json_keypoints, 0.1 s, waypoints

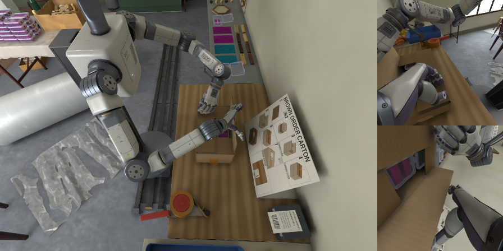R 643 -219 998, 88 -3 -47, 4 100 1, 96, tips 15 -36 107, 20 130 107, 4 130 108, -13 131 104, -31 125 83. L 443 -62 939, -50 1 -87, 3 100 0, 20, tips 15 -30 124, 21 -64 125, 4 -64 126, -12 -64 121, -34 -64 109. Base. Camera 428 -713 1719, -5 56 -82, 100 2 -5
{"right": {"points": [536.4, -215.3, 1054.3, 640.5, -276.7, 998.0, 644.6, -160.8, 998.7], "thumb": [15.0, -35.8, 106.7], "index": [19.6, 130.0, 106.7], "middle": [3.6, 130.0, 107.9], "ring": [-12.5, 130.8, 104.2], "little": [-31.0, 125.1, 83.1]}, "left": {"points": [503.0, -63.4, 1043.4, 443.8, -42.0, 939.3, 442.5, -81.6, 939.4], "thumb": [15.3, -29.6, 124.3], "index": [20.9, -64.1, 125.3], "middle": [3.9, -64.4, 125.5], "ring": [-12.3, -64.3, 121.4], "little": [-33.6, -64.2, 109.4]}, "base": [0.0, 0.0, 0.000]}

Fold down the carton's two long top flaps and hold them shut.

{"right": {"points": [516.7, -215.6, 1034.8, 620.6, -277.1, 978.2, 624.6, -161.1, 978.6], "thumb": [14.9, -36.1, 106.5], "index": [20.7, 129.4, 106.7], "middle": [3.6, 130.4, 108.7], "ring": [-12.4, 130.8, 103.9], "little": [-31.0, 125.6, 83.4]}, "left": {"points": [502.7, -62.7, 1037.2, 442.7, -39.8, 933.8, 441.4, -80.3, 933.5], "thumb": [15.4, -29.5, 124.3], "index": [20.9, -64.2, 125.3], "middle": [3.8, -64.5, 125.6], "ring": [-13.1, -67.0, 123.0], "little": [-33.7, -64.4, 109.4]}, "base": [0.0, -0.1, 0.000]}
